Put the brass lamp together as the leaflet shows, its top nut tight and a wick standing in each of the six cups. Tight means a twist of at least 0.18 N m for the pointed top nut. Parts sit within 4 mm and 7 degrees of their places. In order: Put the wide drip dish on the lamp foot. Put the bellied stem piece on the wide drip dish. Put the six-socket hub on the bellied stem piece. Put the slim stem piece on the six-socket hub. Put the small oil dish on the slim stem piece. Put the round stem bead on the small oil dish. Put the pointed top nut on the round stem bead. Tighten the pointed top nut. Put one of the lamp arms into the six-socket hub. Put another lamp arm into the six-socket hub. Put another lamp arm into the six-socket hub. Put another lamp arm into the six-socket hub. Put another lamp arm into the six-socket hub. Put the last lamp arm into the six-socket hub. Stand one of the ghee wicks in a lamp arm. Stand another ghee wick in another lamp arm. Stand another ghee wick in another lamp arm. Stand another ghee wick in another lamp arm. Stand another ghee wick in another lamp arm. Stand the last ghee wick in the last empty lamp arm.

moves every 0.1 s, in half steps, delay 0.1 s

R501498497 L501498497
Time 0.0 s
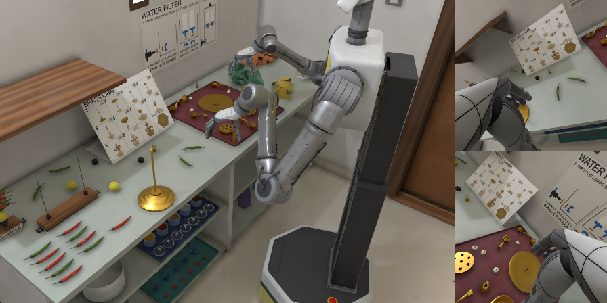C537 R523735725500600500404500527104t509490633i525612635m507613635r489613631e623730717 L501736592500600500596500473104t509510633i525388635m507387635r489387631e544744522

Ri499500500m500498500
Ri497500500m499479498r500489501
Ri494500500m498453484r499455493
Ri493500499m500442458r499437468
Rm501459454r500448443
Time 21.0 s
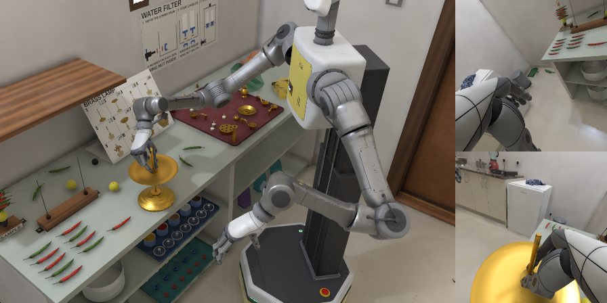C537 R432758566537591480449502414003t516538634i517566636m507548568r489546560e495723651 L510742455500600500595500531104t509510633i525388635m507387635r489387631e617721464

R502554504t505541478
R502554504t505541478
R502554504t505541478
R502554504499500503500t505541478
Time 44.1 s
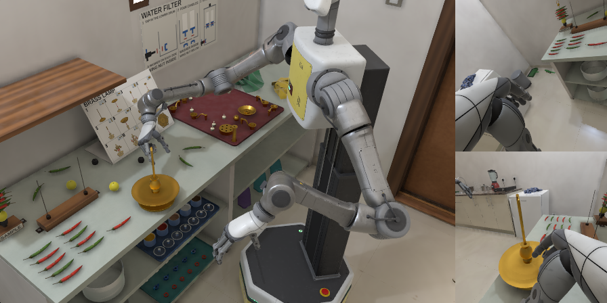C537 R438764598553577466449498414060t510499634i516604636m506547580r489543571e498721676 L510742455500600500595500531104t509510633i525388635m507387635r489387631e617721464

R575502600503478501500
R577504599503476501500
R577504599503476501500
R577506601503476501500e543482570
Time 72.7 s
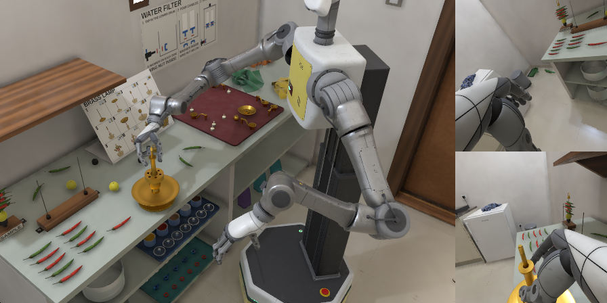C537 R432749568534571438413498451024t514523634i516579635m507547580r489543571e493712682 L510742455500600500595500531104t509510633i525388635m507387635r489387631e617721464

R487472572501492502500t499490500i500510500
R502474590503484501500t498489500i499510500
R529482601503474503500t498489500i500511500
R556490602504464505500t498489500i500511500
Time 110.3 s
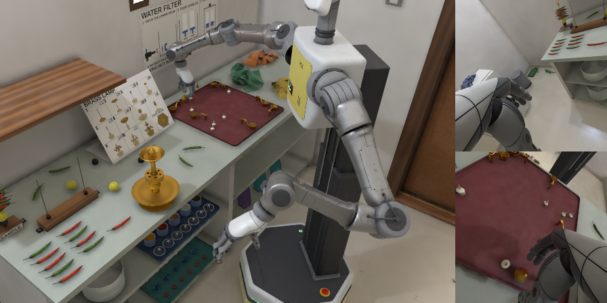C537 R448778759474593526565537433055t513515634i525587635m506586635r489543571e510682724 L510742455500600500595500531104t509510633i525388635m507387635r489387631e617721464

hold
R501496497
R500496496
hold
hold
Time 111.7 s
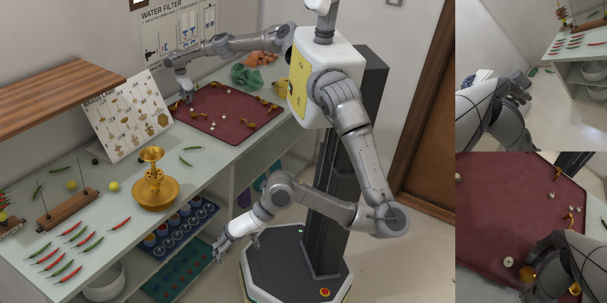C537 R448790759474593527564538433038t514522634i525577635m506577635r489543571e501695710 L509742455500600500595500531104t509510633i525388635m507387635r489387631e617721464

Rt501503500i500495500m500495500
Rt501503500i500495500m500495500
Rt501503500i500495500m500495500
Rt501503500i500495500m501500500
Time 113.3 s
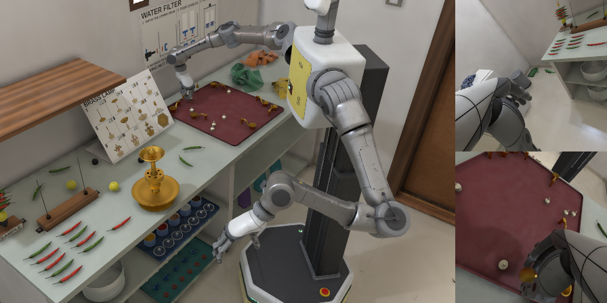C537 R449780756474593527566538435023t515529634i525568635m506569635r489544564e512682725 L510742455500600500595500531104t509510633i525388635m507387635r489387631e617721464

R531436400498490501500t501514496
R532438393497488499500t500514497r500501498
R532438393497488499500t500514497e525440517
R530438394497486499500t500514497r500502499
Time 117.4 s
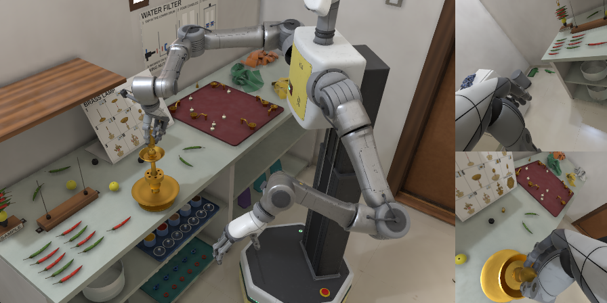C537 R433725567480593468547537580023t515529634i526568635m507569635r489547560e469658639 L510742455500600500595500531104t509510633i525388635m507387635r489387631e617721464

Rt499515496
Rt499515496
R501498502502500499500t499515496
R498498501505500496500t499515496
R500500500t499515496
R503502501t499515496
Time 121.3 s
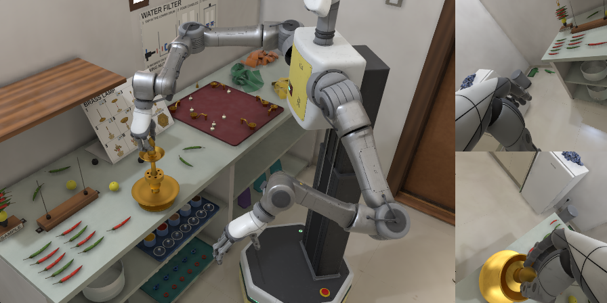C537 R433728565515594531460534415023t515529634i526568635m507569636r489547560e469660653 L510742455500600500595500531104t509510633i525388635m507387635r489387631e617721463

R498500510501606502500t498512497e499502494
R499498512500606500500t498512497e499506487
R501498511500606500500t498512497e500502485
R503498512501606502500t498512497e498504477
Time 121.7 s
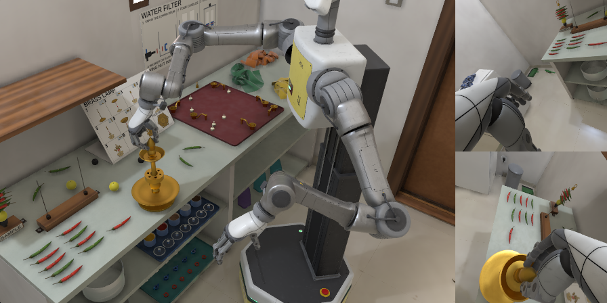C537 R432728566533594510411535471023t515529634i526568635m507569636r489547560e469660653 L510742455500600500595500531104t509510633i525388635m507387635r489387631e617720464

R503498512503606501500t498512497i498494498e499506470
R505498511502606499500t498512497e499512461
R506498508502598499500t498512497e501508464
R506498508502582499500t498512497
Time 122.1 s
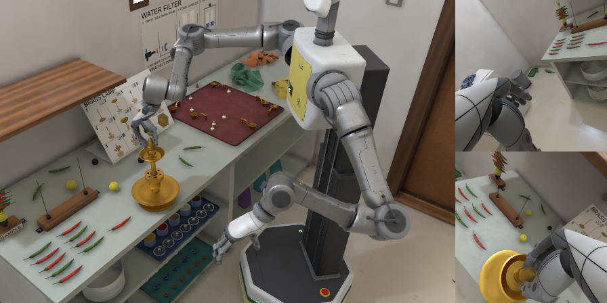C537 R432728566528594480422535553023t515529634i526568635m507569636r489547560e469662647 L510742455500600500595500531104t509510633i525388635m507387635r489387631e617721464

R505498506502562499500t499512497
R504498505500544500500t499512497
R504498505500528500500t499512497
Rt498512497
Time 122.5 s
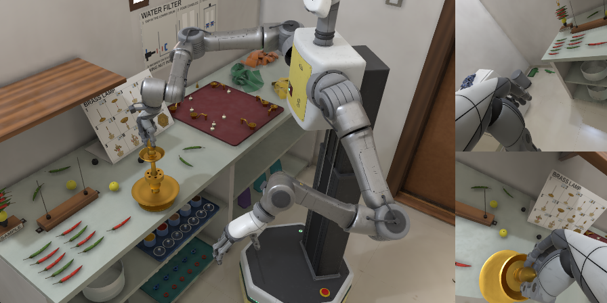C537 R432728567518594471450534579023t515529634i525568635m507569635r489547560e469663644 L510742455500600500595500531104t509510633i525388635m507387635r489387631e617721463

R503498503t498512497
Rt498512497
Rt498512497
Rt499507498i500497499m500496498
R503500503500496500500t500501500i500499500m500499500
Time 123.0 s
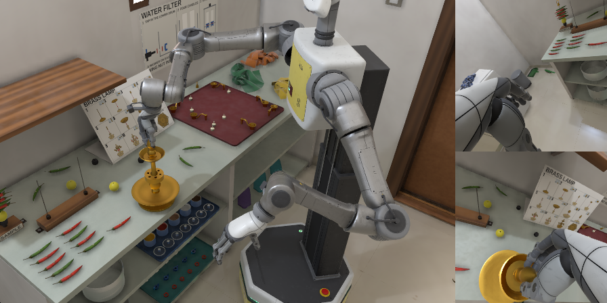C537 R432728567517594470454534582024t515529634i526568635m507569635r489547560e469663644 L510742455500600500595500531104t509510633i525388635m507387635r489387631e617721463

R503500503500484500500t500499500i500501500m500501500
R501498502500464500500
R499498498500440500500t500499500i500501500m500502500
R498498496498414501500i500501500
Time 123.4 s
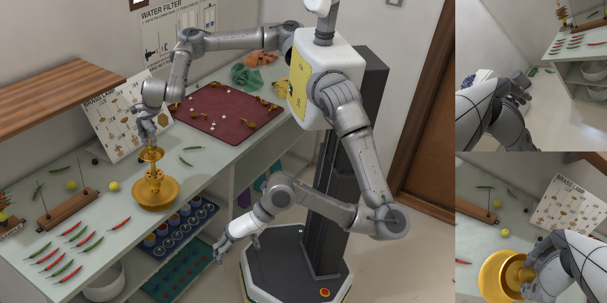C537 R432728567523594475439534571027t515527634i526570635m507570636r489547560e469663645 L510742455500600500595500531104t509510633i525388635m507387635r489387631e617721463

R498498496498396501500t500497500i500503500m500504500e499492527
R498498496498390501500t500498500i499503500
R502498495498388501500t500499500i500504500m500504500r500499503
R505498496498388501500i500503500r500499505e499496518
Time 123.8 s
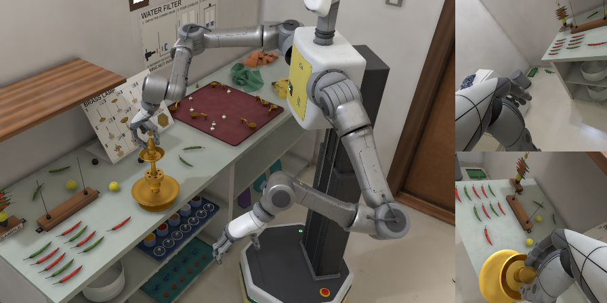C537 R432728566534594498406534506032t514525634i525573635m507574636r489547560e469662650 L510742455500600500595500531104t509510633i525388635m507387635r489387631e617721464

R505498496497388499500r500499506
R505498497497390499500r500499506
R506498499498390501500r500499505
R508498498498390501500r500498504
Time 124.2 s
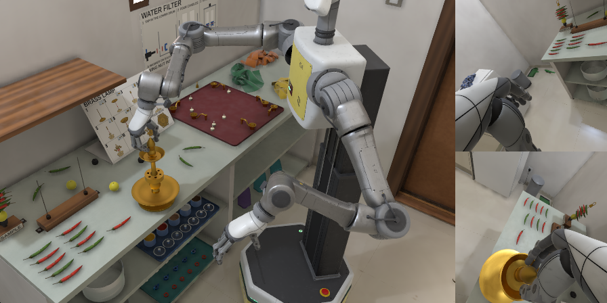C537 R433728566524594525434535434034t514525634i526575635m507576636r489545568e469661654 L510742455500600500595500531104t509510633i525388635m507387635r489387631e617721464

R508498498497390499500
R509498500499388498500
R510496502499388498500r500500501
R511496504499390498500e499506461
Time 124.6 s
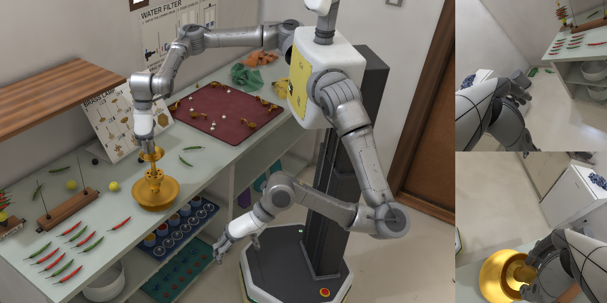C537 R433728566497594534507535406034t514525634i526575635m507576636r489543571e469662651 L510742455500600500595500531104t509510633i525388635m507387635r489387631e617721464

R510498507500390500500e500504456
R510498507500388500500e501504453 Le493506494
R509498509502388499500e501502455
R506496508502390499500e502504453
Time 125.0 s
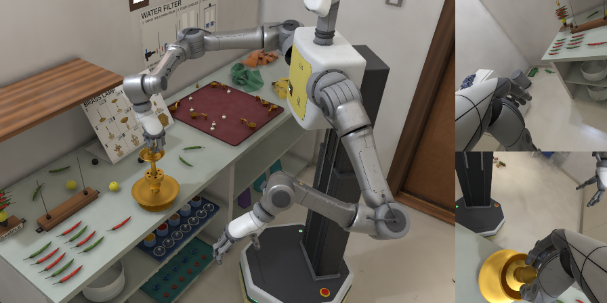C537 R434729566472594520575534443034t514525634i526575635m507576636r489544571e469663644 L510743455500600500595500531104t509510633i525388635m507387635r489387631e617721464

R504494509502390499500e503498459
R503498512502390499500e502494462
R502500510502396499500
R499496507503414501500
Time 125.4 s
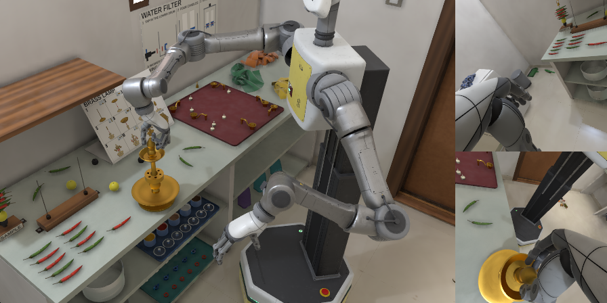C537 R433728566466594492592534518034t514525634i526575635m507576636r489544571e469663638 L510742455500600500595500531104t509510633i525388635m507387635r489387631e617722463

R502500508503434501500
R501498506503454501500
R500498504502472499500
R502498504500488500500
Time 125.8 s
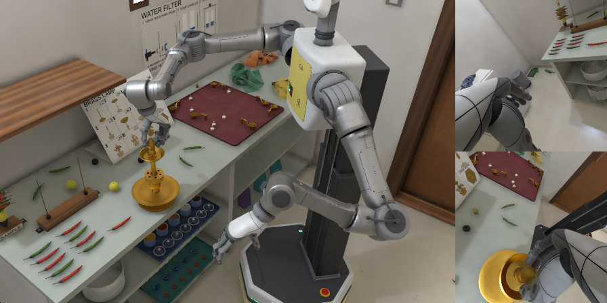C537 R433728567473594479575534557034t514525634i526575635m507576636r489544571e469662636 L510742455500600500595500531104t509510633i525388635m507387635r489387631e617722463

hold
R503498503
hold
Rt500502500i500497500m500496500
Rt501504500i500495500m500494499
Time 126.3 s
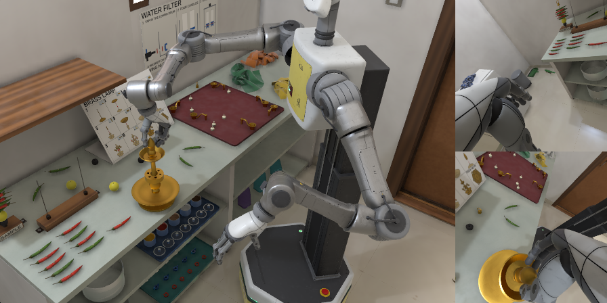C537 R433728567474594478573534559033t514525634i526575635m507575636r489544571e469662636 L510742455500600500595500531104t509510633i525388635m507387635r489387631e617722463

R503498501500502500500
Rt500501500i500495500m500495500
R503498503500502500500t500498500i500495500m500496500
R502498504500504500500i500495500m500501500
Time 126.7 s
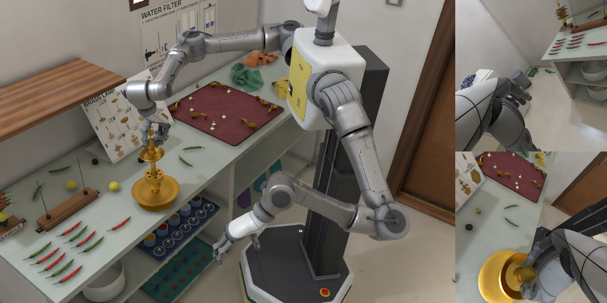C537 R433728567474594479574534559026t515527634i526570635m507570635r489544571e469662636 L510742455500600500595500531104t509510633i525388635m507387635r489387631e617722463

R502498504500514500500t500505499i500499499m500499499r500500499
R503498501500530500500t501511498i499497498m499496498r500500497
R504498498500554500500t501511498e501498493
R505498496500584500500t500509498i499496499r500500497
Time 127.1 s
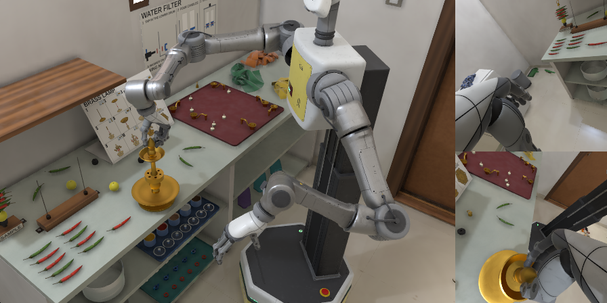C537 R433728567469594486586534539024t515529634i526568635m507570635r489544569e469662636 L510742455500600500595500531104t509510633i525388635m507387635r489387631e617721464

R505498496498604501500t500509498i499495499m500495498r500500497
R505498496498610501500t500510498i499494499m500494498r500500497e497506517
R502498495500612500500t500512497i499494498m500493498r500500497
R498498496498612501500t500513497r500501497e496500530
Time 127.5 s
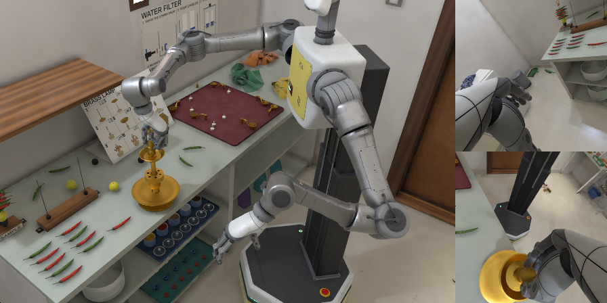C537 R434728566467594510590534473024t515529634i526568635m507569635r489544566e469663638 L510742455500600500595500531104t509510633i525388635m507387635r489387631e617721464

R497498497498612501500t500513497r500501497
R495498498498612501500t500513497r500501497
R496498500498610501500t500513497e499494536
R495498503498610501500t500512497r500501498
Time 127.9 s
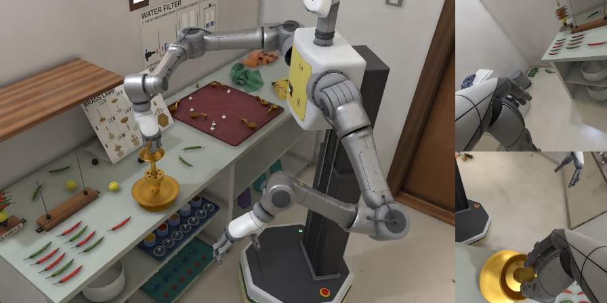C537 R433728566486594532538535414023t515529634i526568635m507569635r489545562e469663645 L510742455500600500595500531104t509510633i525388635m507387635r489387631e617722463

R495498503499612503500t500512497
R494498505499612503500t500512497r500501499e500488524
R494498507499612503500t499512497e500488513
R495498509501612502500t499512497i499494499e501496506
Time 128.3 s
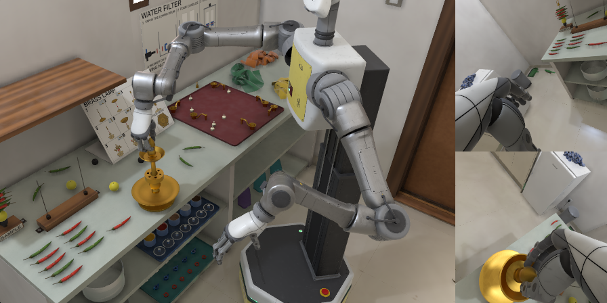C537 R433728566515594531460534415023t515529634i526568635m507569635r489546560e469660652 L510742455500600500595500531104t509510633i525388635m507387635r489387631e617722463

R498500510500612500500t499512497m500493497
R498500510500612500500t499512497
R501500511501612502500t499512497e499498483
R503498512501612502500t499512497
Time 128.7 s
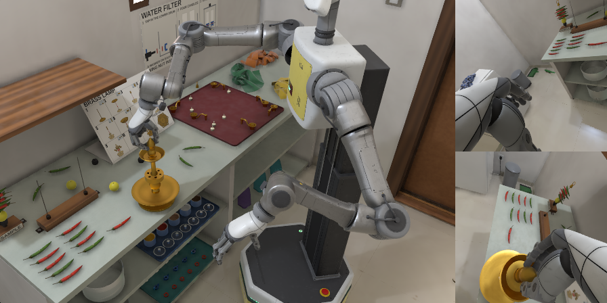C537 R432728566534594509410535474023t515529634i526568635m507569635r489546560e469660653 L510742455500600500595500531104t509510633i525388635m507387635r489387631e617721464

R503498512503610501500t499512497
R505500511502610499500t499512497
R507498510502604499500t499512497e500506462
R506498508502588499500t499512497e500504462
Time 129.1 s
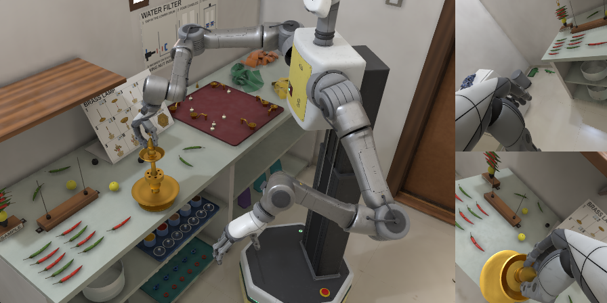C537 R432728566528594480421535550023t515529634i526568635m507569635r489546560e468662649 L510742455500600500595500531104t509510633i525388635m507387635r489387631e617722463

R507498506502566499500t499512497e500508467
R505498506502546499500t499512497e501506478
R504498505502528499500t498510497i499496498m500494498
R504498505502512499500t498508498i499497499m500496499
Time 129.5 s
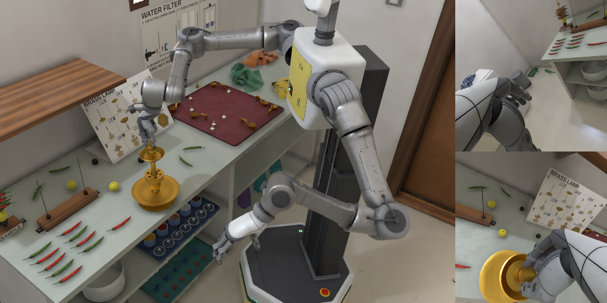C537 R432729567517594470452534581023t515529634i526568635m507569635r489546560e469662644 L510742455500600500595500531104t509510633i525388635m507387635r489387631e617721464

Rt498508498
R503498503500500500500t498509498i499496499m500495498
Rt498511498i499495499
Rt498512497m500494497
R503498503500498500500t499507498i499497499m500497499
R502498504500496500500t500501500i500500499m500499500
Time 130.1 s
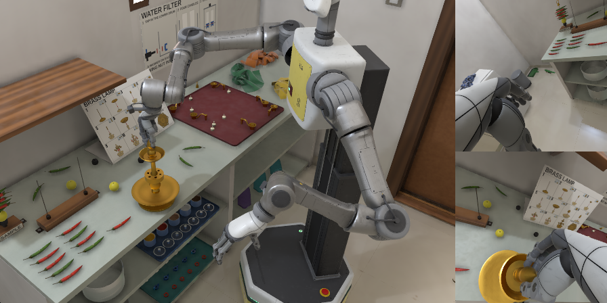C537 R432728567516594470454534582024t515529634i526568635m507569635r489546560e469663643 L510742455500600500595500531104t509510633i525388635m507387635r489387631e617721464

R501498502500484500500t500499500i500501500m500501500
R501498502500464500500t500499500i500501500
R500498500500440500500t500499500i500501500m500501500
R497498497497412499500t500499500i500501500m500501500e498494521
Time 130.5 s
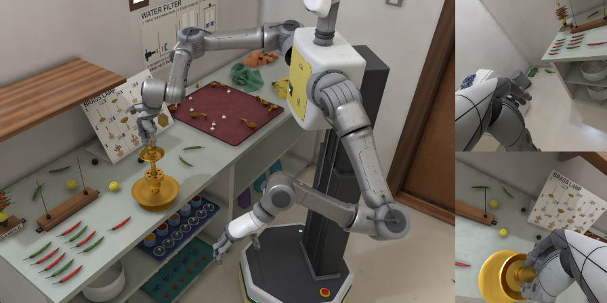C537 R433729567521594473443534575027t515527634i526570635m507571635r489546560e469662644 L510742455500600500595500531104t509510633i525388635m507387635r489387631e617721464

R497498495497394499500t500497500i500503500m500503500
R500498496498390501500t500498500m500503500e500492529
R503500497498388501500t500499500i500504500m500504500r500499503
R502496495498388501500t500501500r500499506
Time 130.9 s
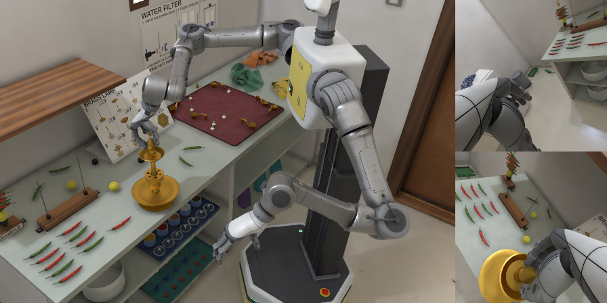C537 R432729566534594495408535517032t514525634i526572635m507573635r489546560e468660650 L510742455500600500595500531104t509510633i525388635m507387635r489387631e617721464

R505496496498390501500i500502500r500499506e500498515
R505498497497390499500r500499506
R507496497497388499500r500499505
R507496497497388499500r500499504
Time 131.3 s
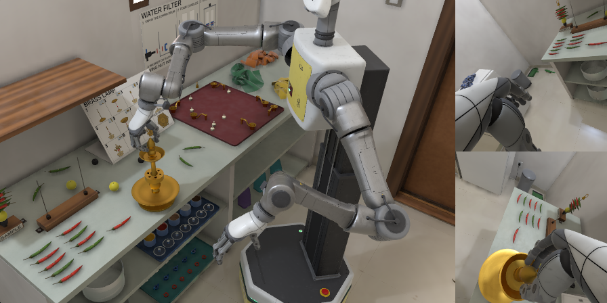C537 R433729566527594522427535441033t514526634i526575635m507576635r489545567e469660653 L510742455500600500595500531104t509510633i525388635m507387635r489387631e617722463

R508498498497390499500e499504478
R511498499497390499500e499504474 Le496498500
R511498504500388500500
R511500504500388500500
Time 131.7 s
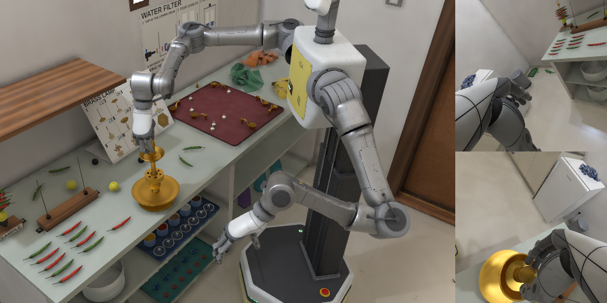C537 R433728566501594534496534406033t515526634i526575635m507576635r489544571e469660651 L510742455500600500595500531104t509510633i525388635m507387635r489387631e617721464

R509494505500390500500
R508498507502390499500
R507498510502390499500e502504451
R507498510501388497500e502500453
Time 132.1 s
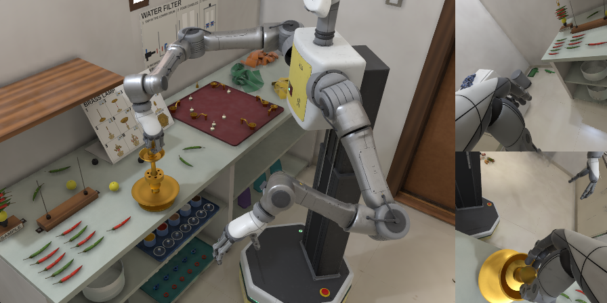C537 R433729566472594520575535443033t515526634i526575635m507576635r489544571e469663642 L510742455500600500595500531104t509510633i525388635m507387635r489387631e617721464

R504498509502388499500e504494461
R502498510503390501500e503498463
R502496510503398501500e502496471
R502498508502414499500e503496477
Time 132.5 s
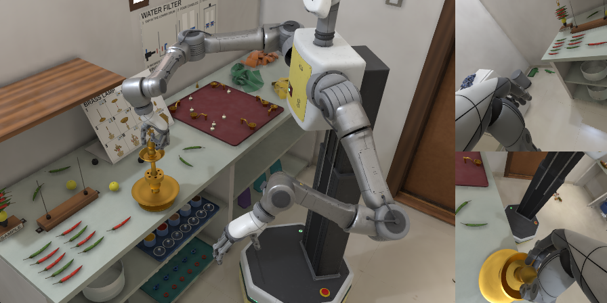C537 R433728566466594492592535518033t515526634i526575635m507576635r489544571e469662637 L510742455500600500595500531104t509510633i525388635m507387635r489387631e617721463

R502500508502434499500e501500484
R501498506503454501500
R500498504501472502500
R501496502501488502500
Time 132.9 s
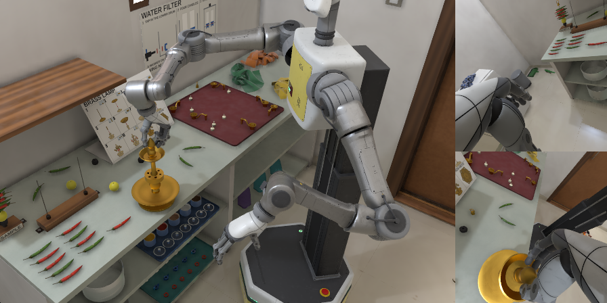C537 R433729567473594479575534557033t514526634i526575635m507576635r489544571e469662636 L510742455500600500595500531104t509510633i525388635m507387635r489387631e617722463

hold
R503498503500500500500
hold
Rt500503500i500498500m499497500
R502498504500502500500t501504500i500496500m499495500
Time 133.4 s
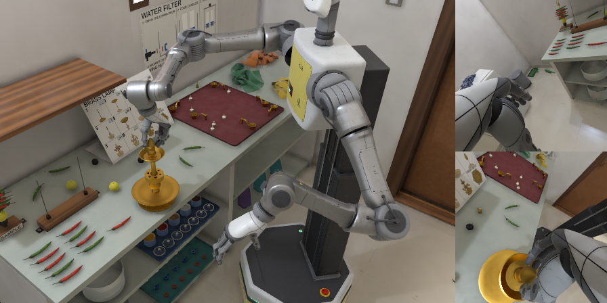C537 R433728567474594478573534560033t514526634i526575635m507576635r489544571e469662636 L510742455500600500595500531104t509510633i525388635m507387635r489387631e617721463

Rt501504500
R503498503500502500500t500499500i500496500m500495500
R503498503500502500500i500496500m500496500
R502498504500504500500i500496500m500495500
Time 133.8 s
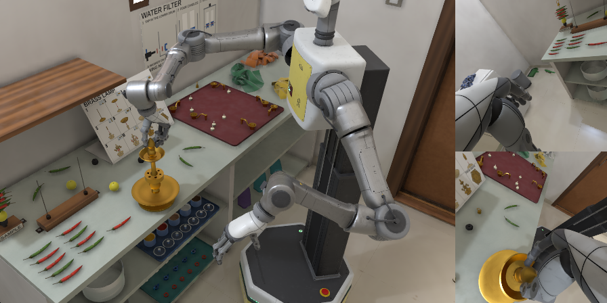C537 R433728567473594479573534559027t515528634i526571635m506571635r489544571e469662636 L510742455500600500595500531104t509510633i525388635m507387635r489387631e617721463

R501498502500514500500i500496500m500501500
R503498501500530500500i499498500
R504498498498554501500t500506499m500497498
R505498496498584501500t501511498i499496499m500493498r500500497e500504504
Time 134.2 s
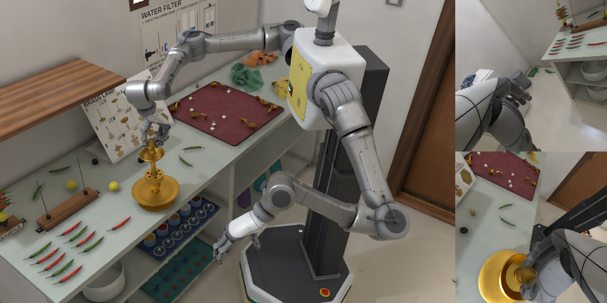C537 R433728567471594482580534549027t515526634i526568636m507570636r489544571e469662635 L510742455500600500595500531104t509510633i525388635m507387635r489387631e617722463

R504498494500604500500t501515497i499493498m500491498
R502498495500612500500t501514497m500492498r500500497
R500500496498612501500t501513497r500500497e497504523
R498500496498610501500t501513497r500500497
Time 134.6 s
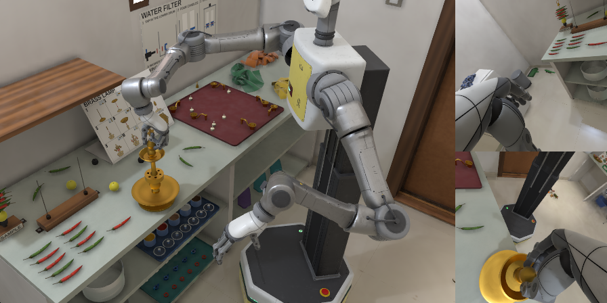C537 R434728566466594507592534483024t515529634i526568636m507569636r489544568e469663638 L510742455500600500595500531104t509510633i525388635m507387635r489387631e617722463

R497500497498612501500t501513497r500500497e497496532
R496498500498612501500t501513497r500501497
R494498501498612501500t501513497r500501497
R495500503499612503500t501513497r500501497e499492531
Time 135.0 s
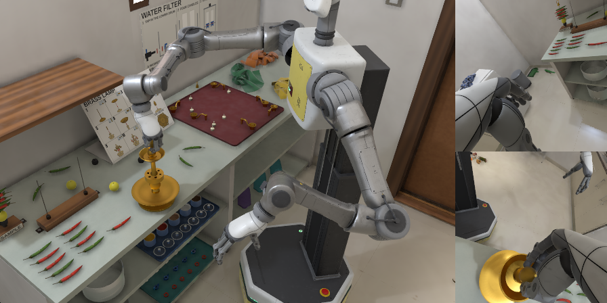C537 R433729566487594532538535414023t515529634i526568636m507569636r489544564e469662647 L510742455500600500595500531104t509510633i525388635m507387635r489387631e617721463

R495500504499612503500t501513497 Le495500498
R494500507499612503500t501513497r500501498e499486522
R494500507500610500500t501513497
R495500509500610500500t501513497m500492497r500502499
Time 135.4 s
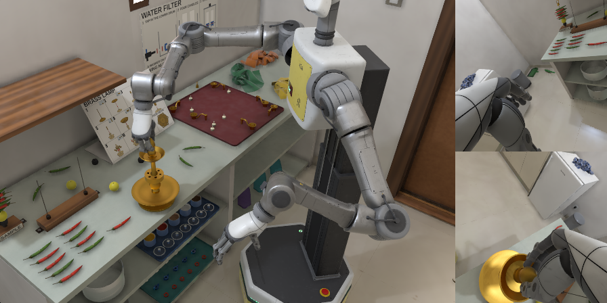C537 R433729565511594533469535411023t515529634i526568636m507569636r489545561e468660652 L510743455500600500595500531104t509510633i525388635m507387635r489387631e617722463

R498500510501612502500t501513497
R499500512501612502500t501513497
R501500511501612502500t501513497e500502485
R503500512503612501500t501513497e500500476
